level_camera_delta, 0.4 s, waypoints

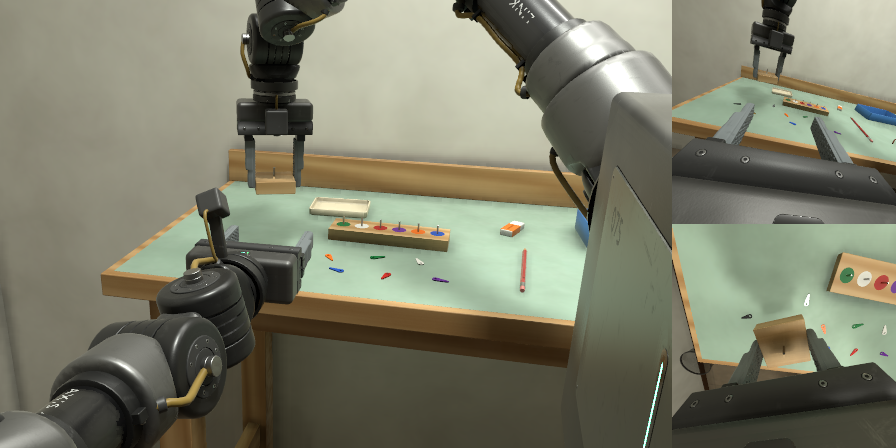R -89 255 953, -1 100 1, 98 1 18, 59. L -72 262 702, 16 0 99, 99 0 -16, 80. Camera 1193, 1 32 95, 100 -3 0

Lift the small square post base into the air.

R518498372499404499488 L500500500500500500500
